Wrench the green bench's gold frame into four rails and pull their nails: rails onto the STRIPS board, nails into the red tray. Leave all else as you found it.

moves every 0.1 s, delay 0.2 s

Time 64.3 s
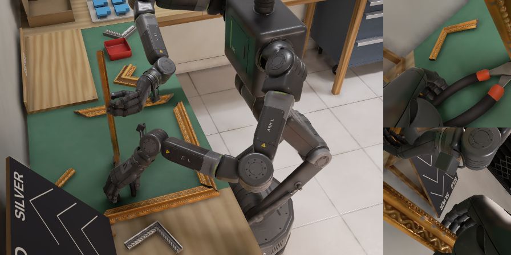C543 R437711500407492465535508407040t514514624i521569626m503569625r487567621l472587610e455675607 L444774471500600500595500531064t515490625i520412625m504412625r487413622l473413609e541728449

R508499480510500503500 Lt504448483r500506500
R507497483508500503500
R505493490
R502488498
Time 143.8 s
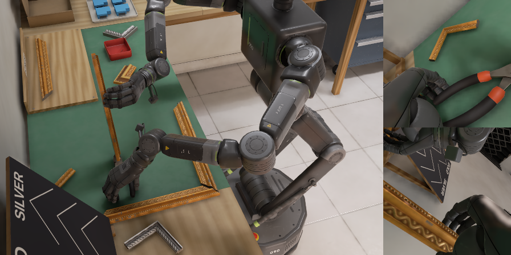C543 R431717514406498466534485407040t509516624i521571625m504571625r488570622l472569609e469679622 L443774470500600500595500531063t513491625i522412625m504412625r488412622l473414610e542715456

R509494478511500503500e505492481
R509495477511500504500t510542486r499496499e506493479
R509496477511500504500e506495478 Le498497500
R510497477511500503500e507496477
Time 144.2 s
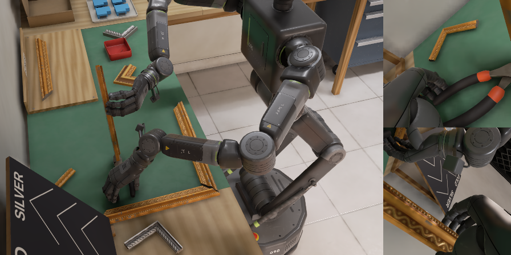C543 R434715504406499466534503406040t510516624i522571625m504571625r488570622l472569609e471674613 L444774471500600499595500531063t514490625i520412625m504412625r487413621l473414610e542715455

R508497478511501503500e508495478 Lt506448483i500532495m500514498r501508500
R508501479511501504500i499477493e509498475
R508500480510500504500e509499476
R507495486507499502500e507496485
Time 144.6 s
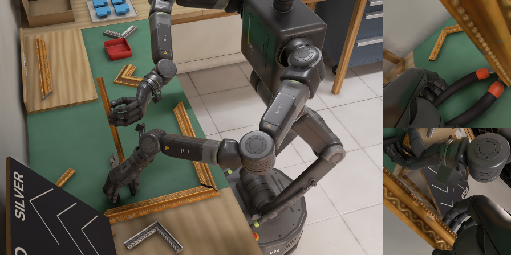C543 R438715494406500466533521408040t516518624i522573626m504572625r487568621l472569609e474672604 L444774471500600500595500531063t519491625i520412625m503413625r487415621l473414610e542714455

R504489494e503496495
R499484504498500499500e498497507 Lt502448483m501513498r501507500
R496481512494500498500
R494479521491500497500 L498499501500502500500
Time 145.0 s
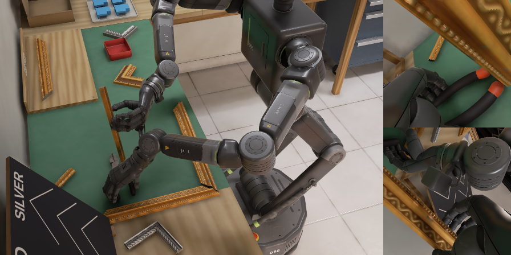C543 R440713489406500466533529410040t516517624i522573626m504572625r487567621l472569609e477670597 L444774471500600500595500531063t519491625i520412625m503413625r487415621l473414610e542714455

R493478526489500497500 L496498500500505500500t501448483
R491477528488500496500 L494498499500506500500
R492479526488500496500 L494498499500506500500
R495486517492500498500 Lt500448483
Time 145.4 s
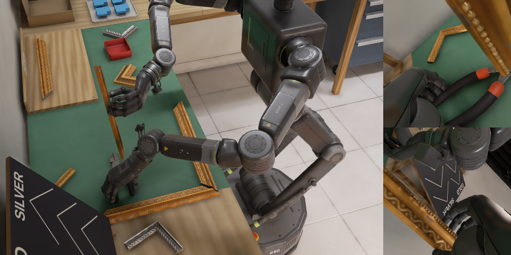C543 R437704497406500466534516407040t516517624i522573626m504572625r487567621l472569609e473671608 L442774471500600499596500527063t518491625i520412625m504413625r488415622l473414610e541714456

hold
hold
hold
R498497516497509491500e502490502 Lt500459491i500524498m501510499r501506500
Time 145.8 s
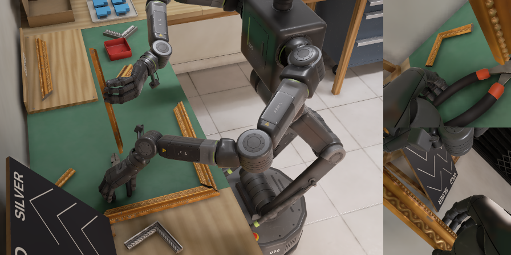C543 R435700503406499466534506406040t516517624i522573626m504572625r487567621l472569609e470674617 L441774470500600499597500523063t517491625i520412625m504413625r488415622l473414610e541714456

R494496532494518482500 Lt500486499i500508500m500503500r500502500
R492495539492523478500 Lt500501500i500499500m500499500r500499500
R491496539492523478500 L501497501l500498500
R491495538493522478500t503540486i498476493r501499501e502489512 L500490501t500501500i500498500m500498500r500498500l500497500
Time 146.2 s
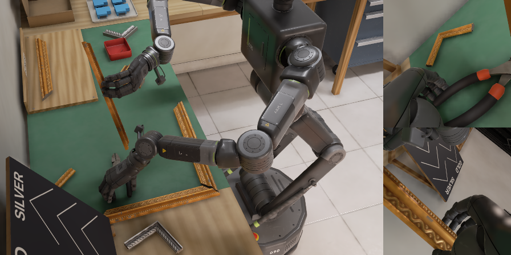C543 R433700511403514481519496402040t516517624i522573626m504572625r487567621l472569609e471670619 L441774470500600499597500523065t517492625i521412625m504412625r488414622l473414610e541714456

R490496538493522478500e502490512 L500482501i500498500m500498500r500497500l500497499
R491499538492522478500e501494512 L500477503t500504499i500495500m500495500r500494500l500496498
R490504540493520478500r501497500e500498516 L500478506t499510499i500490500m500490500r500490500l500492497
R490513545493514479500e499504531 L498485514t499513499i500487499m500486500r500488500l499486494
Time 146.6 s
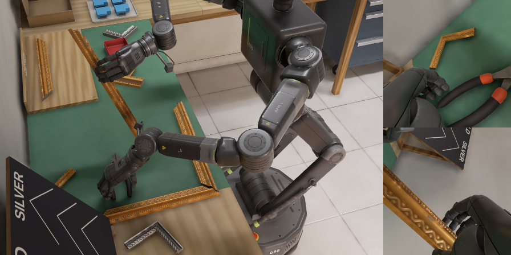C543 R429700528410544509483485403040t516518624i521573626m504572625r487567622l472569609e472666624 L441769470500600500597500523070t517494625i521409625m504410625r488411622l473412610e541713456

R490520548494508480500 L496493520t499510500i500490499m500489500r500490500
R494515534496504487500r500499500 L497497516t499504500i500497499m500495500r500495500
R498505514 Li500502500m500501500r500500499l499497499
Li500502500m500503500
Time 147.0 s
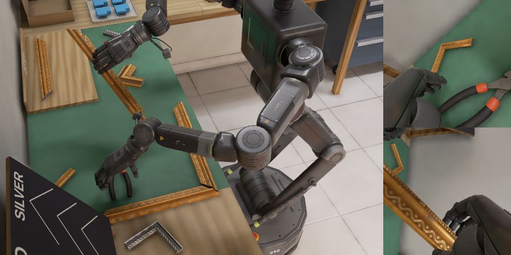C543 R426708546430569518461484409040t516518624i521573626m504572625r487567622l472569609e471668637 L440764476500600500597500523096t515508624i521394624m504395625r487398622l473401605e539710456

R502498498 Lt500499500i501500500m500504500r500501500l500499500
Li500499499
Li500498499
Lm500502500
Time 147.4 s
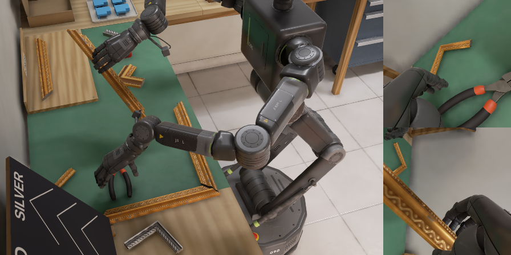C543 R426708547431570518461485409040t516518624i521573626m504572625r487567622l472569609e472669640 L440764476500600500597500523092t515507624i521402626m504399625r487399622l472399604e538710457

Lt500502500i499495498m500515499r500508500l499500500
Lt500504500i497492498m501538486r500536493l501519505
L501499501t500504499i495491497m502550464r502555471l506548494
Lt500503499m502537454r502545452l507556467
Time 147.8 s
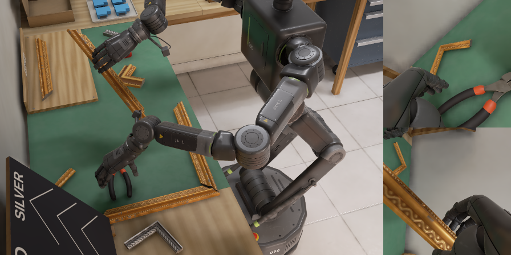C543 R426708548431570518461485409040t516518624i521573626m504572625r487567622l472569609e472669640 L439764476500600500597500523086t515508624i520403627m504411624r487405622l472403606e538710457

Lr503522455l503534452
Ll501507465
Lm500500496r500501492l500498484
Lm500500498r500500498
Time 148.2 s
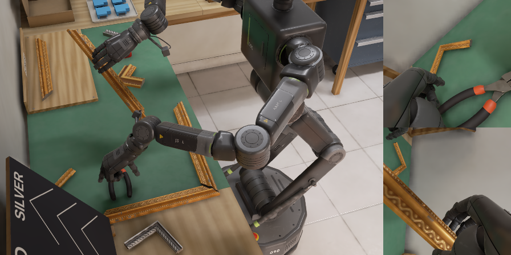C543 R426708547431570518461485409040t516518624i521573626m504572625r487567622l472569609e472669639 L440764476500600500597500523071t515512623i515395624m506456577r490460571l478463569e538710457

R499506513498501496500 L499499506t500490501i500505501l501500497
R494520534495503487500 L496499516t500485501i499511501
R490530551493504481500 L494498524t500485498i500512501r500500499
R489533557492504479500e511518549 L493498527t500488492i500512494
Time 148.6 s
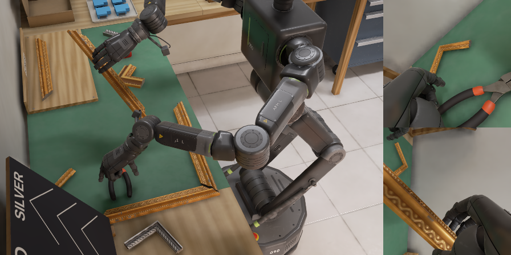C543 R426710550434573518459485410040t516518624i521573626m504572625r487567622l472569609e472670641 L439764477500600500597500523063t515506624i515399625m506456574r490460567l479461560e538710457

R490534557493504479500 L494498526t501487484i500513487
R491534555493505479500 L495499524t501491486i501512484
R491533553493505480500 L494499524500499500500t501490491i501510489
R490533552493505480500 L494499524t501489496i502510495
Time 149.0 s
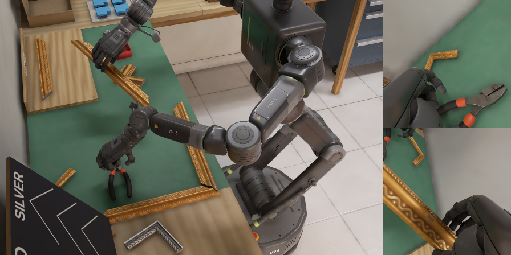C543 R422726574460591512450489414040t516518624i521573626m504572625r487567622l472569609e476677661 L436764488500600499597500523034t516487612i515418615m506456574r490460566l479461560e533712461

R489534553493505479500 L494499524t501490499i501509499
R490535555493505479500 L494499524t501492500i501505500e487499512
R493526542494503484500e508511512 L495500522i500505500
R498512520497501492500 L495501518t500500498i501507497m500500499r500499499l500500499
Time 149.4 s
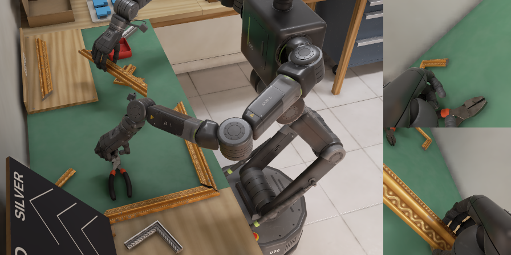C543 R419741596490599504441497419040t516518624i521573626m504572625r487567622l472569609e483686675 L433764499501600499597500524016t517475607i517431608m506456574r490460566l479461560e528713466

Rt502540486m501489496r500498499 L497503512t499505500i500502500m501500500r500499500l499500500
L500508505t499500500m500500501l500500501
L501507501t500492497i501508497m500500499r500500499l500500499
Lt500499500i500500501m499500500r500501500l501500500
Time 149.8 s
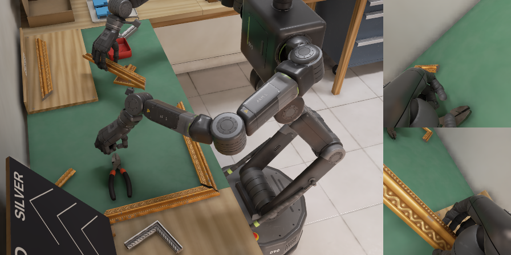C543 R418747604500600499440500420040t516518624i521573626m504572625r487567622l472569609e486689679 L431765506501600499597500524014t517475606i518435607m507457574r490459566l478461559e524713471

Lt501501501i500498501
Lm500500501r500500501
hold
hold
